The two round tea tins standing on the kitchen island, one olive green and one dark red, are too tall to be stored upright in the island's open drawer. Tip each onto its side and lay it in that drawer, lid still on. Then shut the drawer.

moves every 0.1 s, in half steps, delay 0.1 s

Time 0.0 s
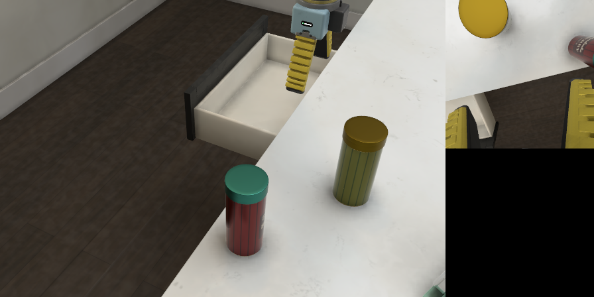C542 R535625436500600500453500412092e527551492

hold
R498500498498500498500
R496504498497502496500
R494506501497504494500
R493510505497504494500e498466502
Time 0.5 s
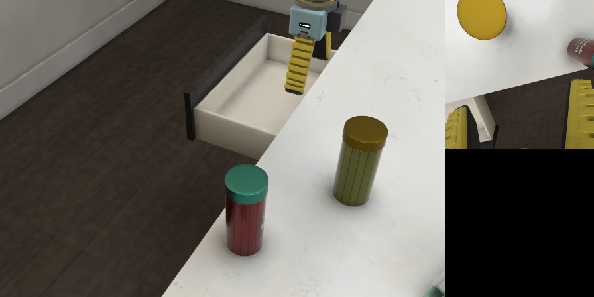C542 R534626435502600499452500412092e526546491

R494506501497502494500
R496514503493504489500
R483524506488508480500e467474510
R485524506486510478500e462482514
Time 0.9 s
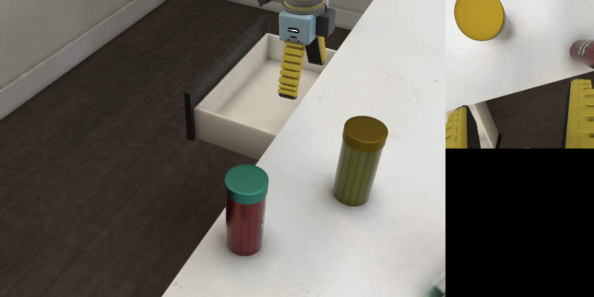C542 R532629436510599494449499414092e524540491

R487528509488510478500e462500518
R487522505486508480500e467514522
R488522503486508482500e473522527
R483532508484510480500e466534532
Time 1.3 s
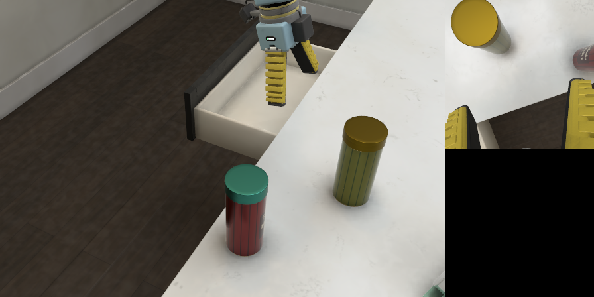C542 R530634437526595483443500418092e516540495

R479536508481512476500e457544537
R479538510481512476500e454546535
R479536508479512475500e455546539
R479534506479514475500
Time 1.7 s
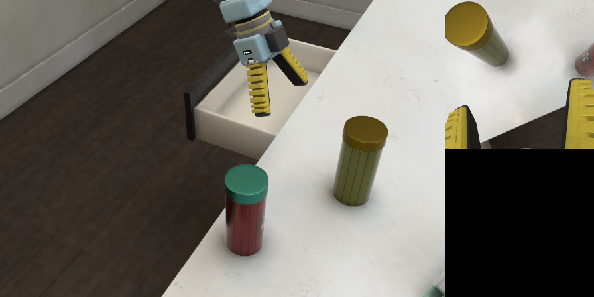C542 R525642439540586468437500423092e507549503

R479534508479514475500
R477532505477512477500
R477534507475512477500e462562532
R475534507475512477500e457560525
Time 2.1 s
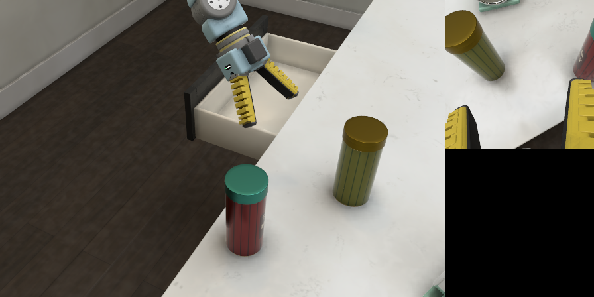C542 R521650440551570450429500429092e499561510

R477532505475514477500e469568522
R479534508475514477500e481578524
R475534507474512479500e491584525
R475532505474512481500e499588524
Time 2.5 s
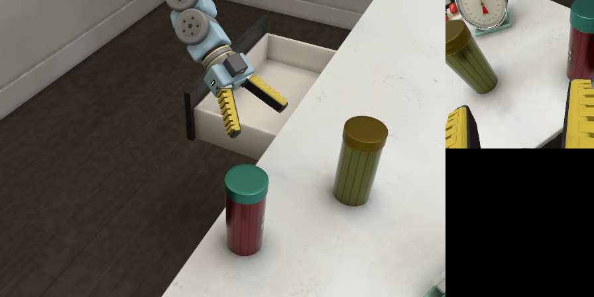C542 R515657442555550433422500437092e492576516

R481530506476510483500
R485524506480508485500
R491516505485506488500
R498508504e507528511
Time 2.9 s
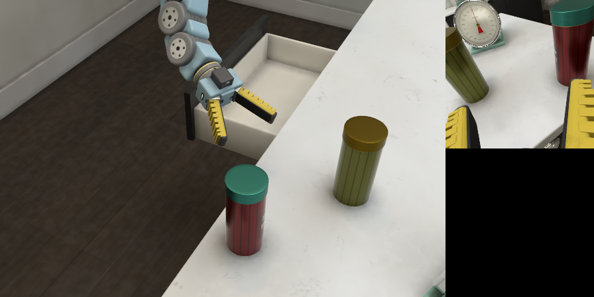C542 R511663443554532422418500443092e492593520

R500504502
hold
hold
B500498500
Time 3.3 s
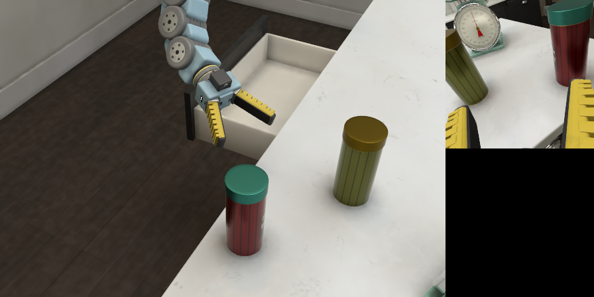C542 R511664443554530421418500443092e493597521

B500488500
B500473500
B500459500
B499451500
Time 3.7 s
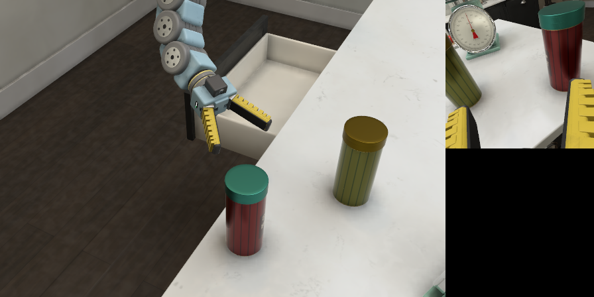C542 R507664436554530421418500443092e490597516

B499450500
B500456500
B500469500
B500486500
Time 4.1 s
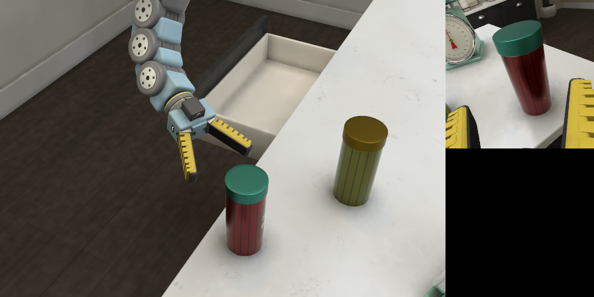C542 R497664418554530421418500443092e480597498

hold
hold
hold
hold
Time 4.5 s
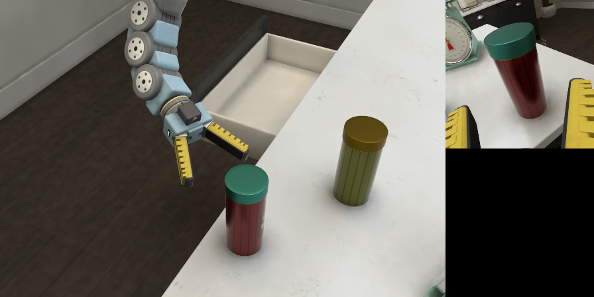C542 R496664417554530422418500443092e478597495

hold
R512506481
R525514461
R537520444
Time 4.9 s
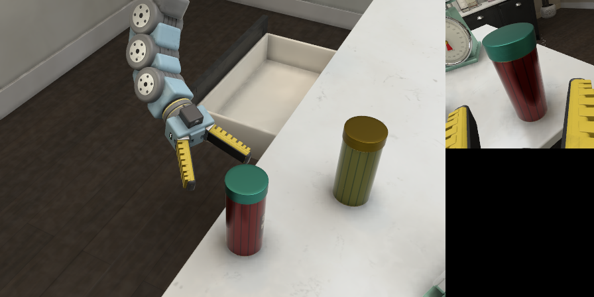C542 R497664415554530421418500443092e479598494

R540526436
R539524440
R534516452
R524514465
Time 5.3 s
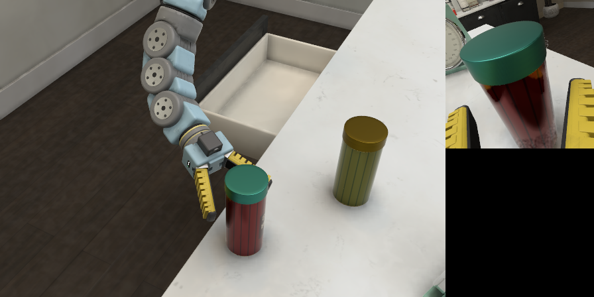C542 R507670401555530422418501442092e485608489

R519508474
R508506485
Re500502498
hold
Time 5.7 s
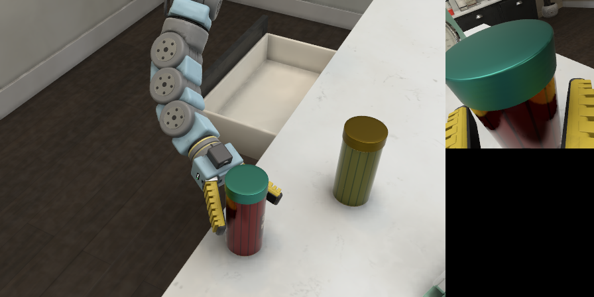C542 R511672396555530422418500443092e486614488

hold
hold
hold
R500500500500500500460
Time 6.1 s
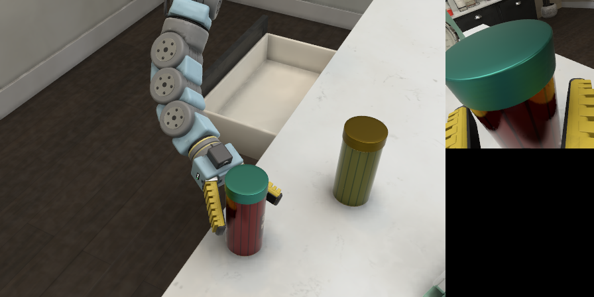C542 R510671396554530421418500443092e486614488

R500500500500500500460
R500500500500500500460
R500500500500500500460
R500500500500500500490
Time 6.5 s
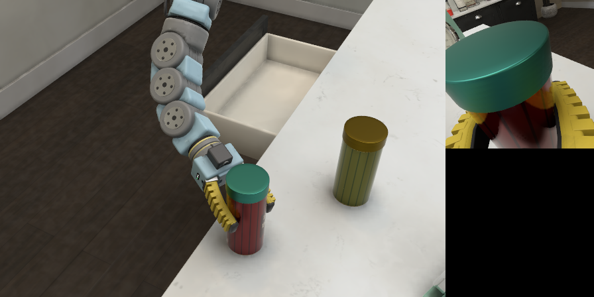C542 R510671396554530421418500443062e486614488

R500500500500500500490
R498488504500500500490
R493468509
R493454511
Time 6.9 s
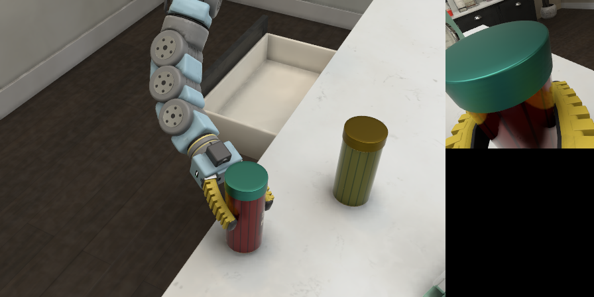C542 R510670397554530421417500444061e486613488

R493452509
R495466507e493454491
hold
hold
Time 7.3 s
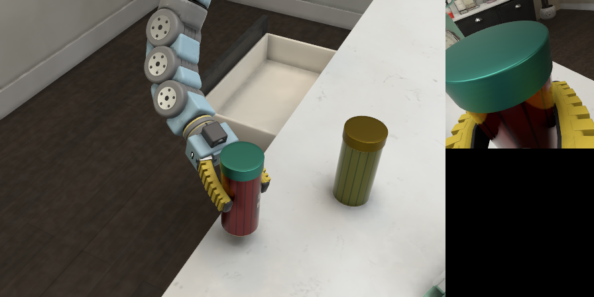C542 R508662399554530421417500444061e487600486

hold
hold
hold
hold
Re507506507
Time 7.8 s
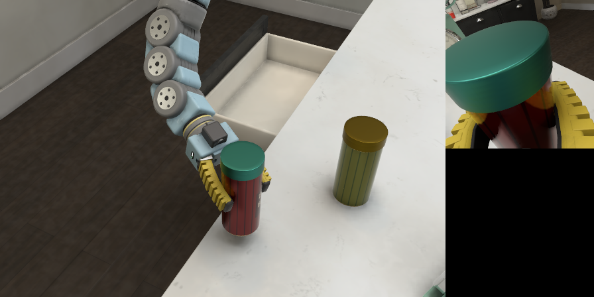C542 R508662399554530421418500443061e486600486

Re513516512
Re514518516
Re514520518
Re514522520
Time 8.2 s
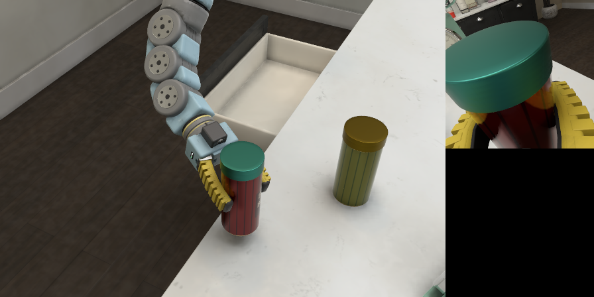C542 R508662399555530422418500443061e488602488

Re512526522
Re508526519
Re506524519
Re504526521
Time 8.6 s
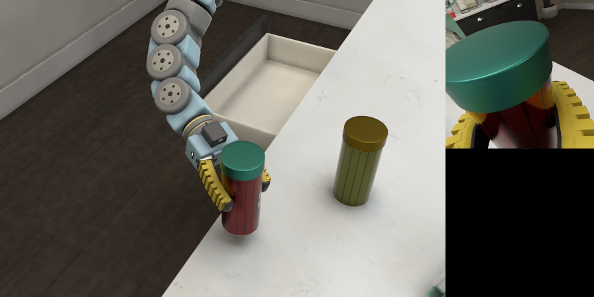C542 R508662399554530422418500443061e490608492

Re499528522
R498500500e493530521
Re491528521
Re487530521
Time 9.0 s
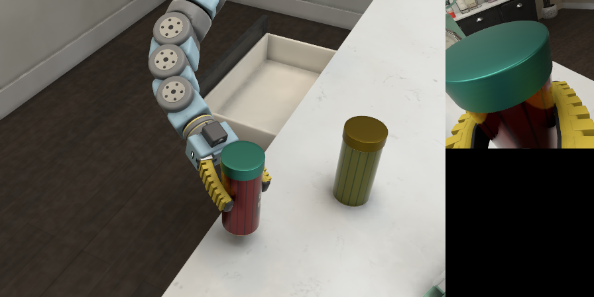C542 R508661399554530422418500443061e490613496

Re485528520
Re483526520
Re482526518
hold
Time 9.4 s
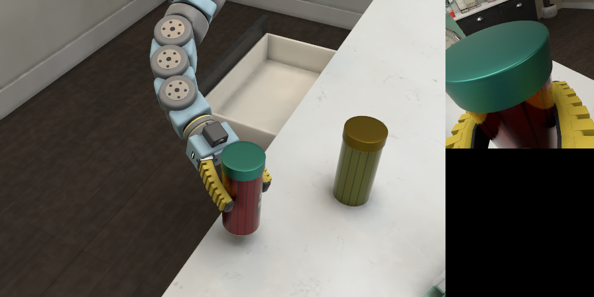C542 R509662399554530422418500443061e487619500

hold
hold
B500501500
B500507500
B500519500
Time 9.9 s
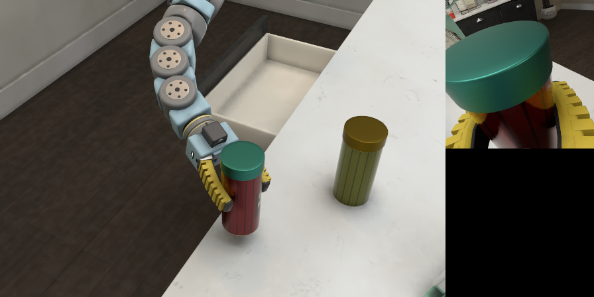C542 R508662399554530421418500443061e485621502

B500534500
B500546500
B501554500
R502500502 B501556500
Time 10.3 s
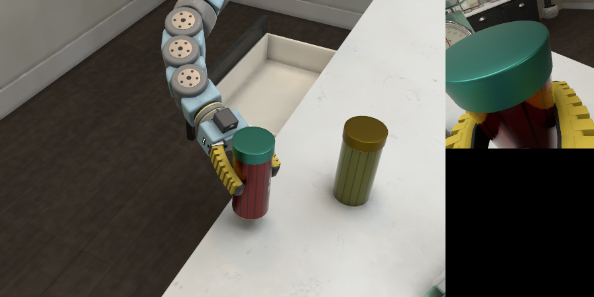C542 R514661411554530422418500443061e492621513

B500552500
B500543500
B500530500
B500515500
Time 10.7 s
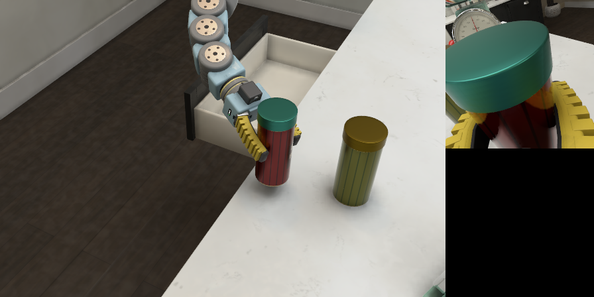C542 R526662431554530421418500443061e503621534

hold
hold
hold
hold
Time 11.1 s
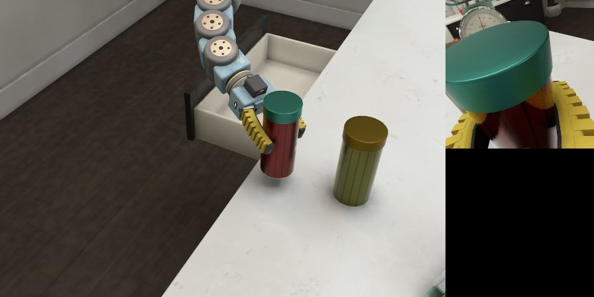C542 R527662434554530421418500443061e504621537

hold
R506502519504498502500
R511502540507496505500
R513502546509496507500e489500545
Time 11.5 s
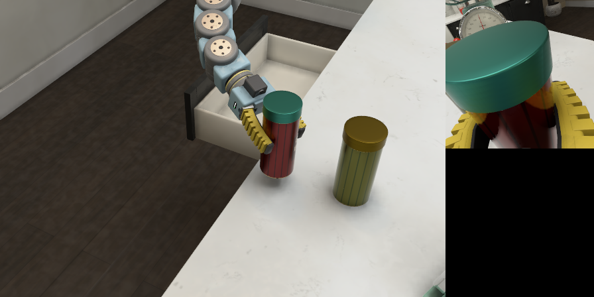C542 R527662434554530422418500443061e504622539

R512500538507496505500e477502538
R512496532507496505500e466502534
R510500537507496505500
R514502538507496505500
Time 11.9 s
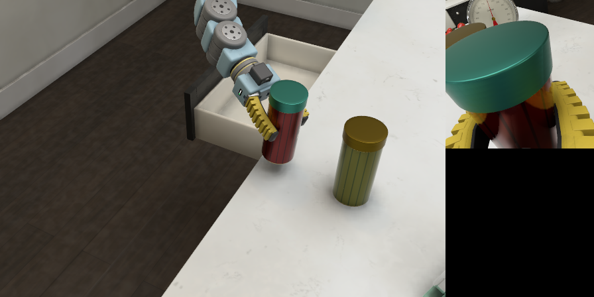C542 R530662445554539426419500441061e498622548

R510502537507496505500
R513500542507494505500
R516500554511494507500
R519502563513492510500
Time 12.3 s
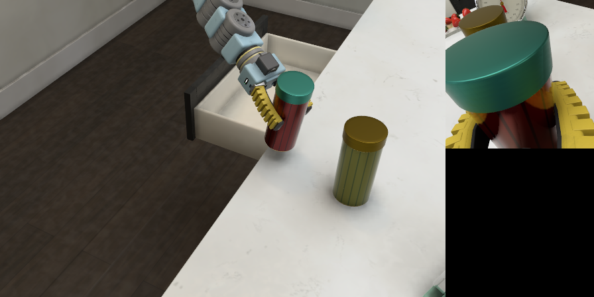C542 R533662454555546430421500438061e491620555

R520504567513490510500
R522500569513490510500
R520500573515490512500
R517500579517490512500
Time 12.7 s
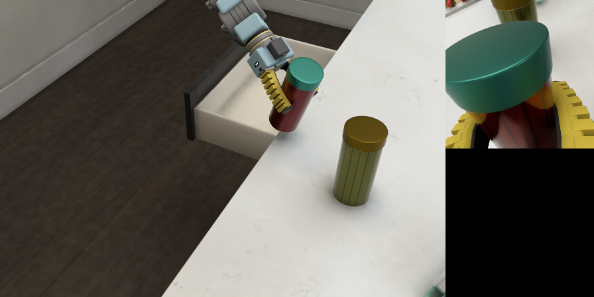C542 R539663469553557438424500435061e483617562

R518498583518490514500
R520498589518488518500e490498529
R521500595520486518500e499512528
R520508601522486519500e509526527
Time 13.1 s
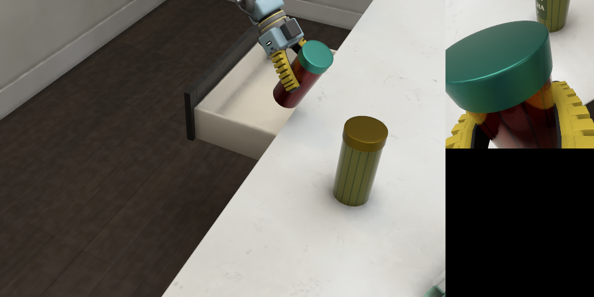C542 R544664489549571449428499430061e480614569

R508512600522486521500e517536528
R491520596523486523500e511524524
R469532587525488525500e504510521
R449546574523488527500e499514522
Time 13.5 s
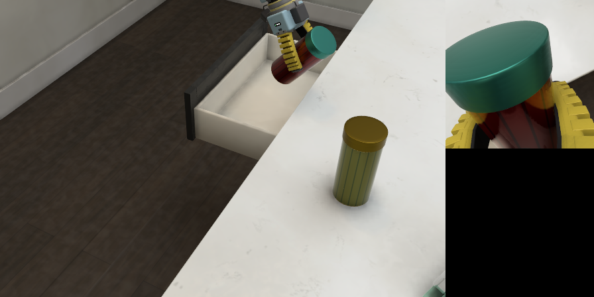C542 R547667513541584465436499424061e482620577

R436554565521488525500e493516523
R425560554519488524500
R422564545519490524500
R428572544519490526500e497514510
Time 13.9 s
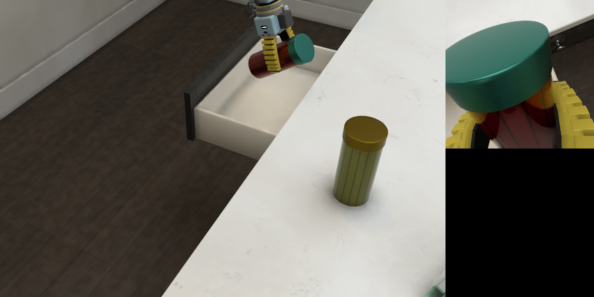C542 R534679528526595481443500418061e480622584

R441580541519490530500
R456584535517492530500
R473582527517494530500
R485584524515496530500
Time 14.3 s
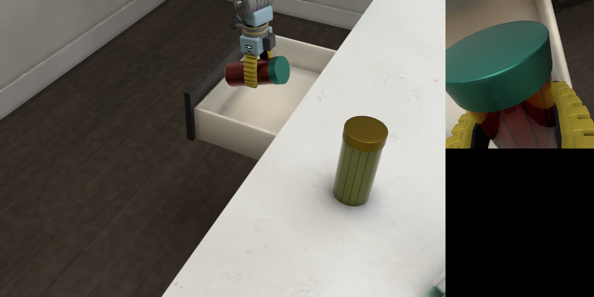C542 R521697537507600496449501414061e481626584

R496590520513496528500e562560483
R498598518513496528500e579578493
R504598515511496524500e577570493
R505594511508496519500
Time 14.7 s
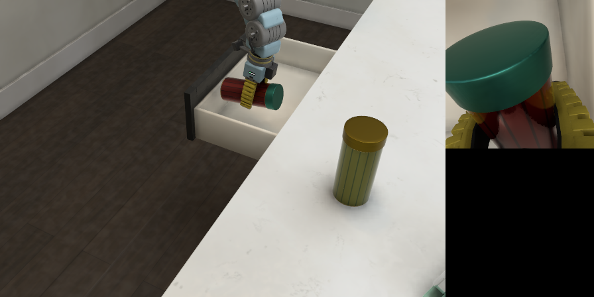C542 R518719543487599508451501413061e494639581

R499576506505498513500
R502556504501498508500
R500538500500498504500
R504526498500500502500
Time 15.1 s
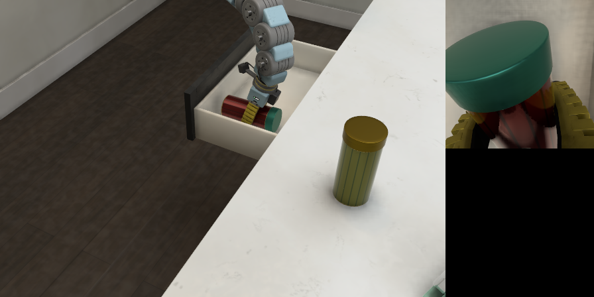C542 R518737545476596513453500412061e506649578

R502514500
hold
hold
R502506500500498500529
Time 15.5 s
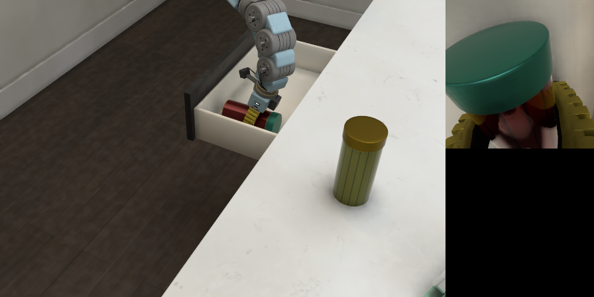C542 R519740544475596513452500412061e508650578

hold
hold
hold
R500500500
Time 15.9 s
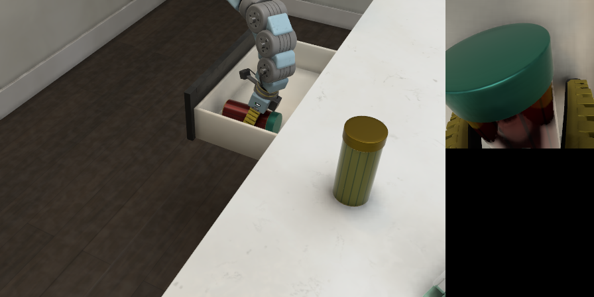C542 R519741545475596513453500412092e508650578

hold
R502486500
R504460497500500498500
R507436493498502496500
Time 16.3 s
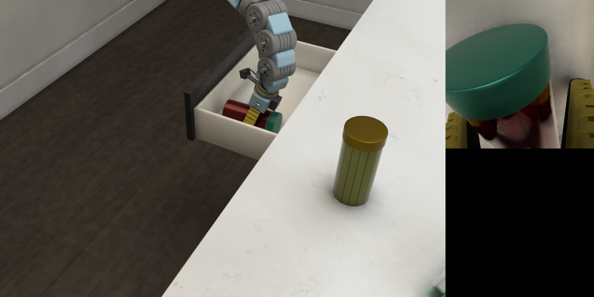C542 R519739545475596513453499412092e508650578

R507414489497502492500
R504404486495502487500e452450500
R498406484494504483500e438438497
R496412485492504479500e434438500
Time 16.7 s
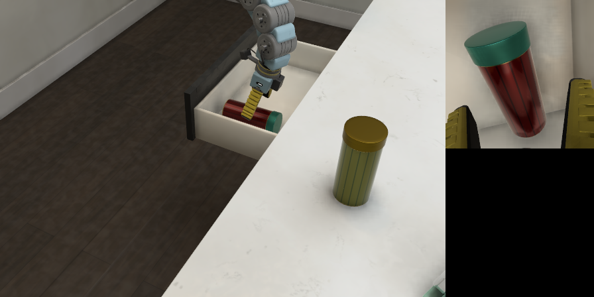C542 R521721542481598509453499412092e499641579

R494420485489504476500e436448514
R494424483489506475500
R497426475487506472500
R503426462484506468500
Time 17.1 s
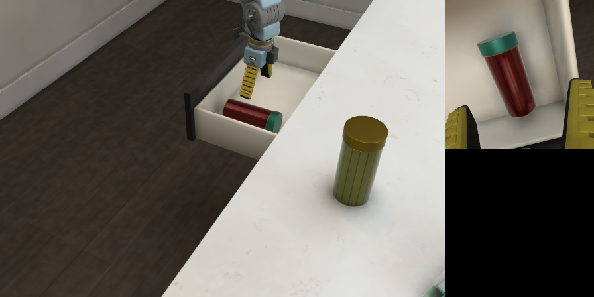C542 R520702539498600500450499414092e485629582

R508430453482508468500
R513432443480510467500
R520436434479512469500
R525442424479514469500
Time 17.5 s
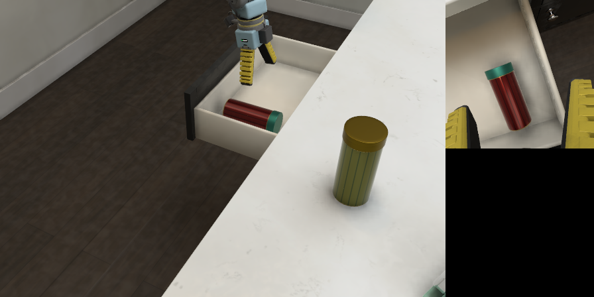C542 R522686529520597486445500417092e477625586

R530448419478514469500
R530454417477512471500
R533460409475512473500
R534466403475514473500
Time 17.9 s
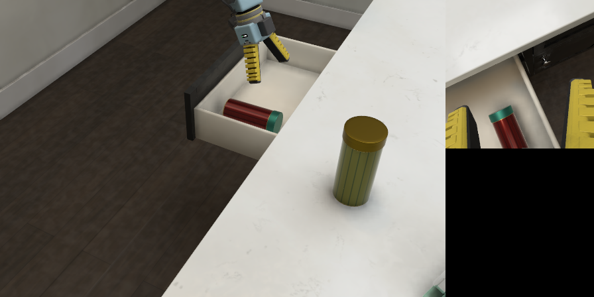C542 R528675512538587469437501423092e478627582

R536472404473516473500
R536476402473516475500
R536482400473514477500
R537484394471514476500
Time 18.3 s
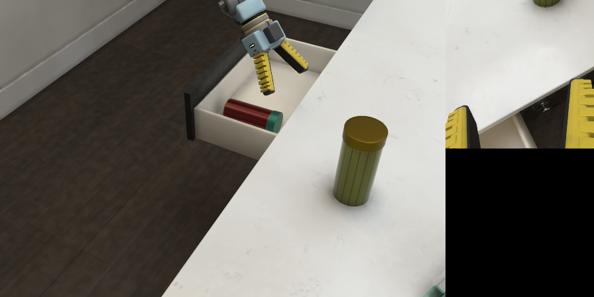C542 R536668490550571451430501429092e483632575

R535486395470516478500
R534488397472518479500
R534490401472516481500
R532488401472516483500
